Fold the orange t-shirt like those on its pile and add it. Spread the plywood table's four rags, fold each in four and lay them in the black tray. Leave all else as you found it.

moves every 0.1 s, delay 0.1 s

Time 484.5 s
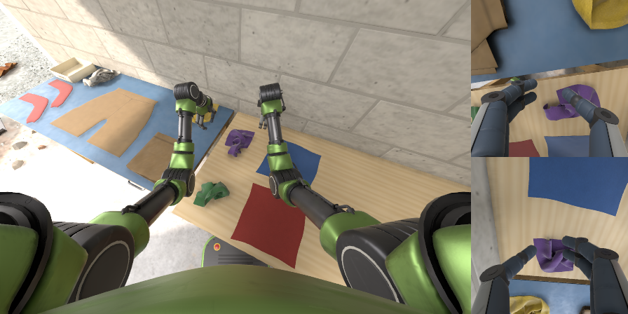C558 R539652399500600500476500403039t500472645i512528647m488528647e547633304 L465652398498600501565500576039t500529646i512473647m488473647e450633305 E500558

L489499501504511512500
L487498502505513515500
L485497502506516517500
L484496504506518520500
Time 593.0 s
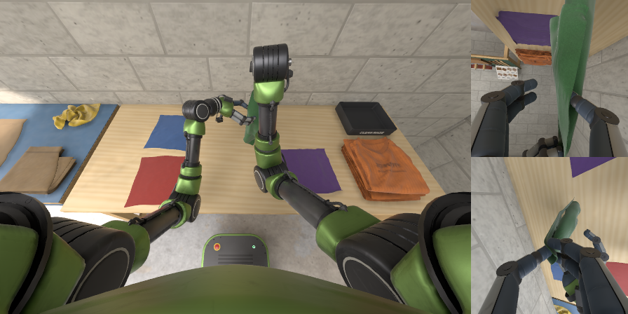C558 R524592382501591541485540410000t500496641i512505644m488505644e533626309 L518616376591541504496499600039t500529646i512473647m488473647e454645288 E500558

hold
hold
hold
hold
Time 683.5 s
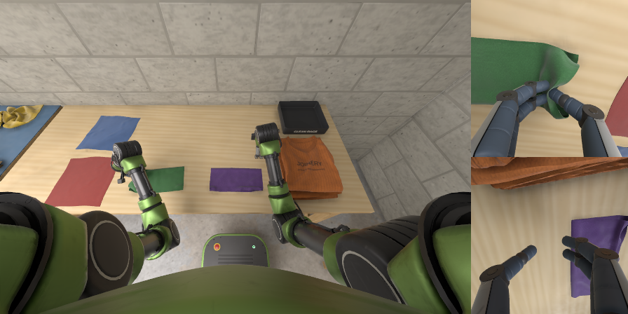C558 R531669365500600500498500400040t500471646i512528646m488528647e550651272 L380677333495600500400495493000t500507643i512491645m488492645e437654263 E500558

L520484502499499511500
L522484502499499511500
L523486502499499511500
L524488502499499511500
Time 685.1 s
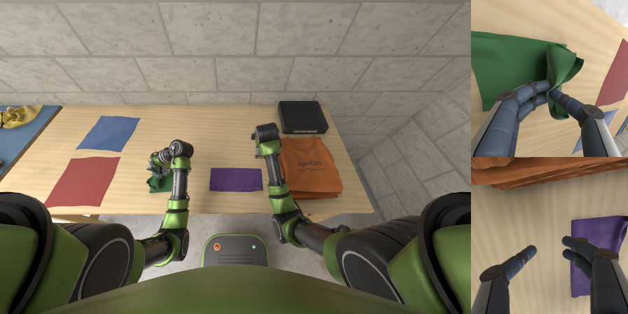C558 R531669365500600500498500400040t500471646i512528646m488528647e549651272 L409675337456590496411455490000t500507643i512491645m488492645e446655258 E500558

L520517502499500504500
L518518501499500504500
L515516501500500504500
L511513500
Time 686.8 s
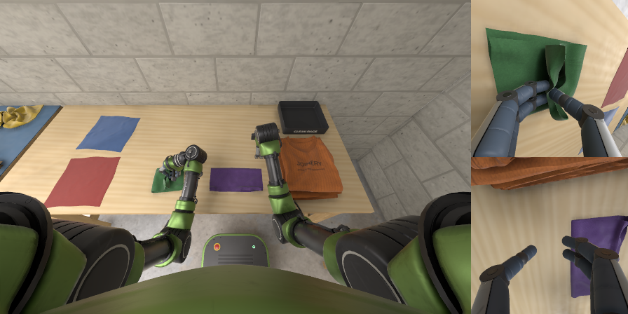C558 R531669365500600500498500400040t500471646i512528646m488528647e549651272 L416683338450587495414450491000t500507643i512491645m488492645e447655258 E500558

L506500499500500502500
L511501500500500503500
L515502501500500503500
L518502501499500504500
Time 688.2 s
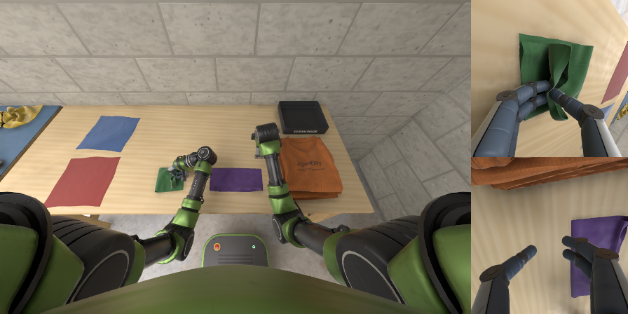C558 R531669365500600500498500400040t500471646i512528646m488528647e549651272 L424685339445583494417444491000t500507643i512491645m488492645e449654260 E500558

L502499499501500495500t500488495i500511496m500509497
L503499500501500493500t500490496i500509497m500507497
L503499500501500491500t500494498i500506498m500504498
L504499500501500491500t500503501i500499500m500498500
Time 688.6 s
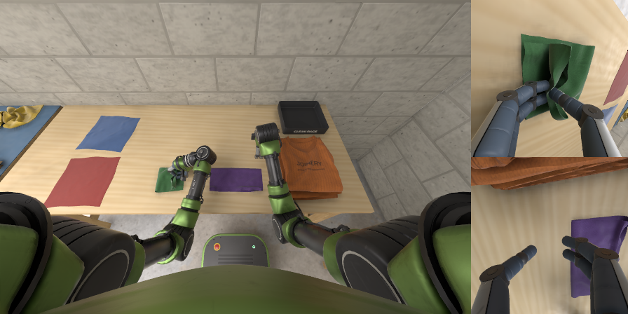C558 R531669365500600500498500400040t500471646i512528646m488528647e549651272 L425685339448585495415448491000t500507643i512491646m488492645e449654260 E500558

L505499500502500489500t500509502i500494501m500493501
L505499499502500487500t500510502i500493501
L506500499503500485500t500510502i500492501m500492501
L507500499503500484500m500495501
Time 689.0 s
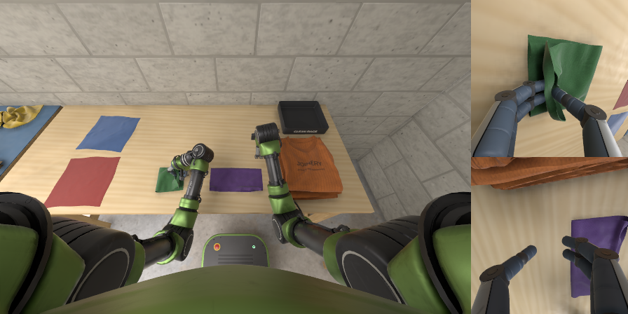C558 R531669365500600500498500400040t500471646i512528646m488528647e549651272 L426685339458591496410458490010t500514645i512487646m488487646e449655260 E500558

L509501500504501482500t500505500i500495500m500495500
L510501500505501481500t500504500i500496500m500496500
L510501500505501480500
L511501500505501481500i500498500
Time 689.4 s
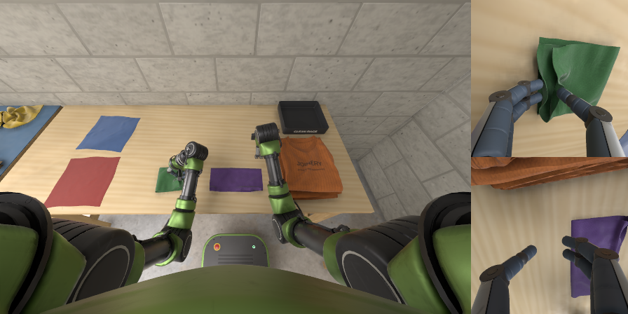C558 R531669365500600500498500400040t500471646i512528646m488528647e549651272 L429685340476597500403476490023t500521645i512481647m488481646e448655258 E500558

L511501500505501483500
L512500500505500486500
L512499500504500489500
L513499500504500491500
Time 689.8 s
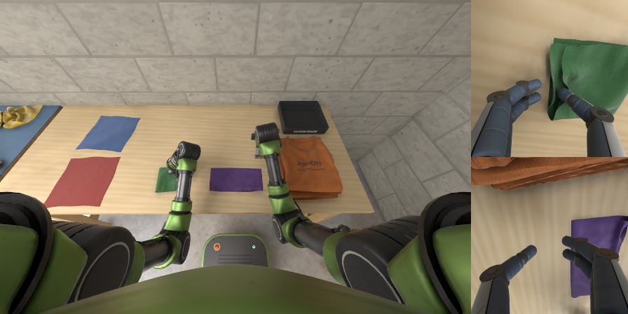C558 R531669365500600500498500400040t500471646i512528646m488528647e549651272 L433686340495600505401495490026t500522646i512479647m488479646e447655256 E500558

L513499500503501493500
L513499500504501494500
L513498500
L513497500504500498500
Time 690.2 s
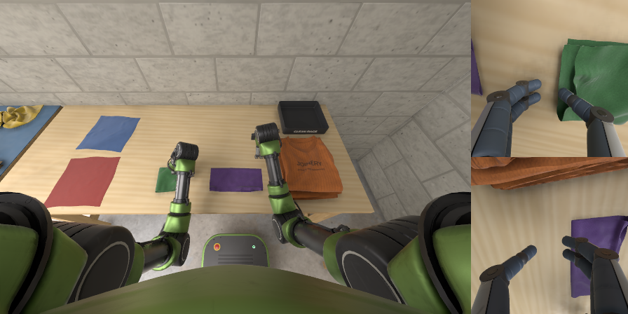C558 R531669365500600500498500400040t500471646i512528646m488528647e549651272 L438686340504599509401505490026t500522646i512479647m488479646e447655255 E500558

L512494500504500499500
L510492499504500500500
L508489499504500501500
L505488499504500501500
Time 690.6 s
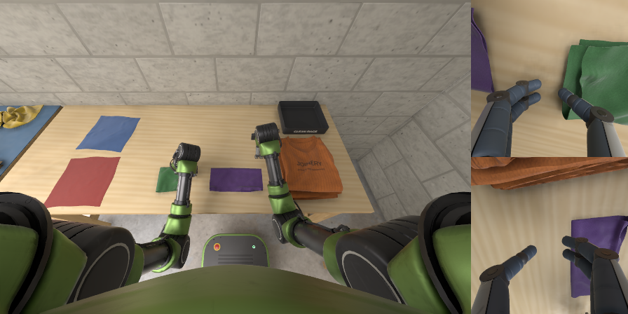C558 R531669365500600500498500400040t500471646i512528646m488528647e549651272 L441684341505599513401507491026t500522646i512479647m488479646e447655253 E500558

L504487499503500501500
L503487499503500501500
L502488500
L502490500502500501500
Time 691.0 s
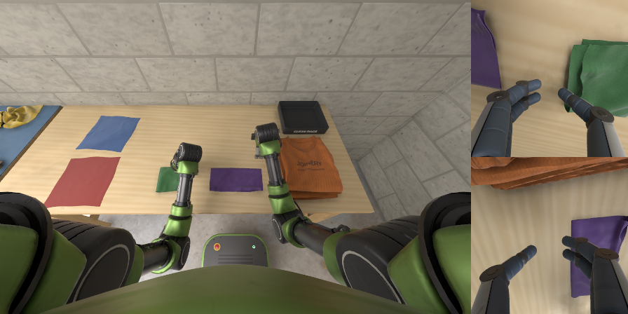C558 R531669365500600500498500400040t500471646i512528646m488528647e549651272 L443681341504599516401506491026t500522646i512479647m488479646e447655253 E500558

L501493499
hold
L500498499
hold
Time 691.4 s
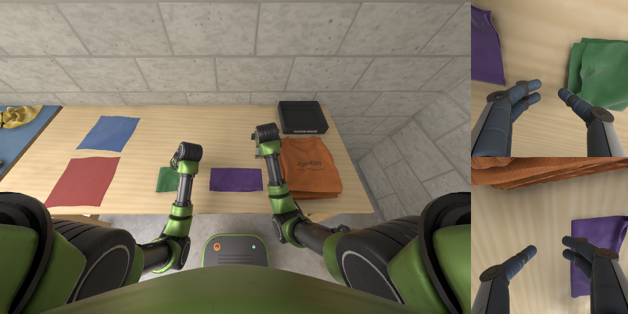C558 R531669365500600500498500400040t500471646i512528646m488528647e549651272 L443678341503598518401505491026t500522646i512479647m488479646e447655253 E500558

hold
R500500501 L501497502499503501500i500499500m500499500
R500500503 L503494505499508502500t500502500i500498500m500498500
R501501506 L506489511499514503500
R501502508 L509487515498519504500t500502500i500498500m500498500
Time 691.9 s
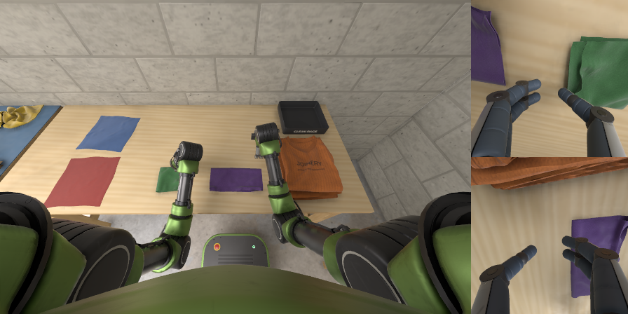C558 R531669365500600500498500400040t500471646i512528646m488528647e549651272 L443678342503598517400504494027t500523646i512478647m488479646e447655254 E500558

R502502509 L511485519498522504500
R501502510 L513486520498524504500t500501500m500498500
R501502510500501500500 L514487522498524504500t500501500i500499500
R501502510 L515489523498524505500t500502500i500498500m500498500
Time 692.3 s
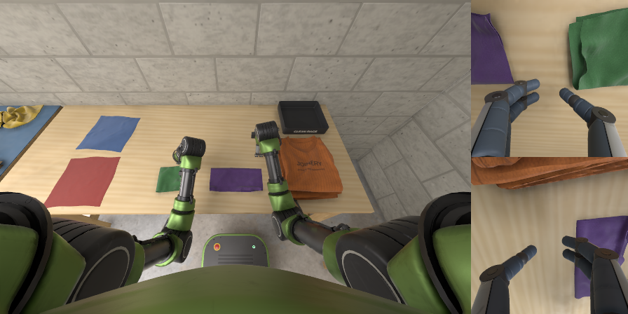C558 R531670368500600500498500400040t500471646i512528646m488528647e549651274 L446674347503599515401500515031t500524646i512477647m488477647e448655259 E500558

R502502510 L517491524498524505500m500499500
R502503510 L517493524498525505500m500499500
R501502509 L517495523498525504500
R501502508 L516497521498525503500t500501500i500499500m500499500
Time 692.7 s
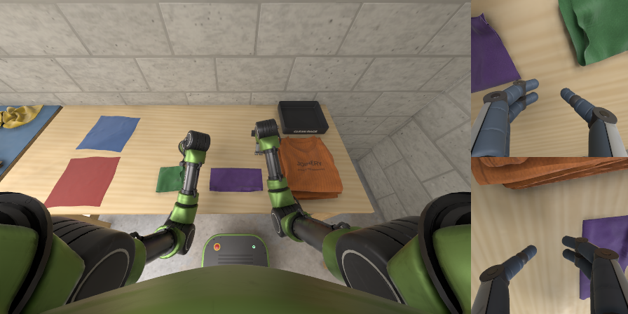C558 R532671372500600500497500400040t500471646i512528646m488528647e549650277 L451671354501599511409496541034t500526646i512475647m488475647e450654265 E500558

R501501507 L515499520498525502500
R501501507 L515499519498525501500m500499500
R501501506 L515499519499525501500
R500501506500501500500 L516500519499525501500t500501500i500499500m500499500
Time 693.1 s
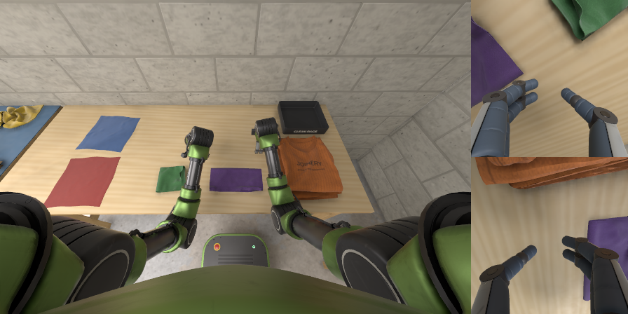C558 R532672375500600500497500400040t500471646i512528646m488528647e549649279 L457670362501600508426495567036t500527646i512474647m488474647e452652270 E500558

R500501506 L517500520499524501500
R500501506 L517501520498524501500
R501501507 L518501520498525501500
R501501507 L519502521498525501500m500499500
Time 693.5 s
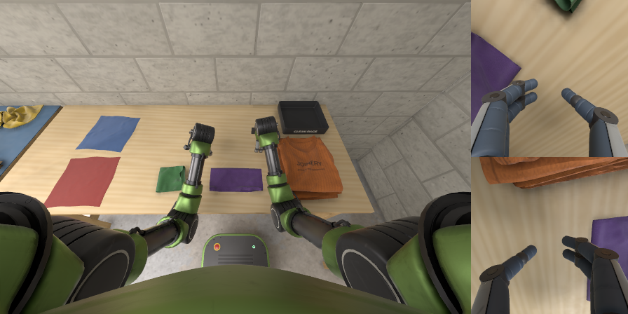C558 R532672377500600500496500400040t500471646i512528646m488528647e548648281 L462671368501600505446496584037t500528646i512473647m488473647e453651274 E500558

R501501506 L520502521498525501500
R501502506 L521503522498525501500t500501500i500499500
R501501506 L521504522498525501500
R501501506 L521504522498524501500
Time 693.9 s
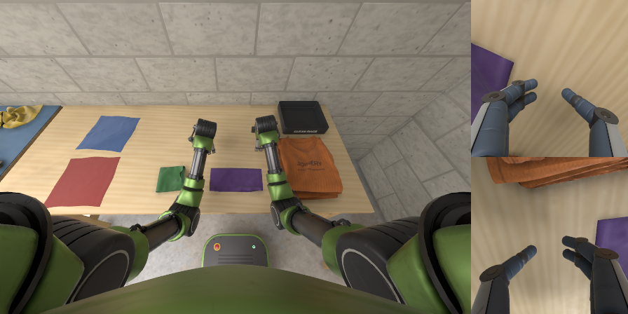C558 R532673379500600500496500400040t500471646i512528646m488528647e548647282 L468672375501600502471498596038t500528646i512473647m488473647e454649280 E500558

R501501505 L518504519499521501500
R500500504 L515503515499517500500
R500500502 L510502509
hold
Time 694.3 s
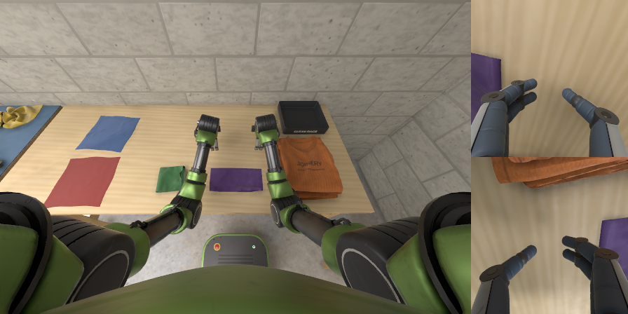C558 R533673381500600500496500400040t500471646i512528646m488528647e548647283 L474673381500600500493500600039t500529646i512472647m488473647e455646284 E500558

L502500501500502500500
hold
hold
hold
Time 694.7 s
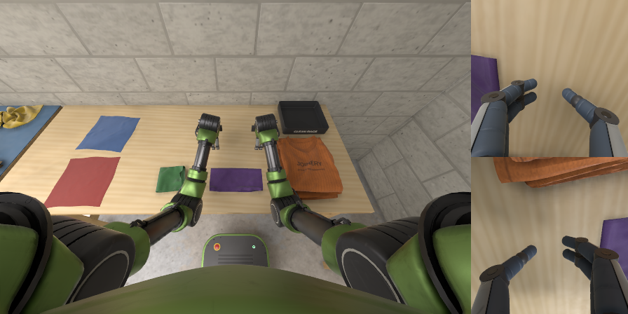C558 R533674381500600500496500400040t500471646i512528646m488528647e548647284 L475673382500600500496500600039t500529646i512472647m488473647e456646285 E500558

hold
R500499499
R499499499
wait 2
B500502500
B500506500
B499511500
B498517500
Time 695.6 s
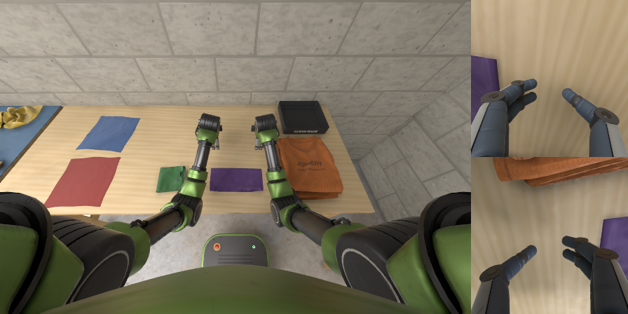C558 R532674381499600500496500400040t500471646i512528646m488528647e547647284 L474673382500600500496500600039t500529646i512472647m488473647e455646285 E500558

B498523500
B497529501
B497534501
B496540501
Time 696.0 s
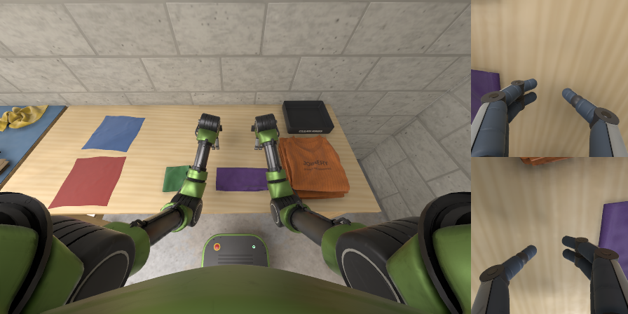C558 R532674381499600500496500400040t500471646i512528646m488528647e547647284 L474673382500600500496500600039t500529646i512472647m488473647e455646285 E500558

B496544500
B496549500
B496553501
B495557501
